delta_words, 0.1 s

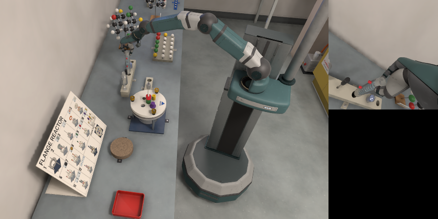R -177 952 1313, -1 100 9, -94 -4 33, 11, tips 15 28 125, 15 64 125, 6 43 68. Base. Camera 1173, 4 74 67, 100 -5 0

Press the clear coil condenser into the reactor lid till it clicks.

R left 3 up 38 near 8 ccw 1 close 11t501510497i502490497m500500498 B500500500
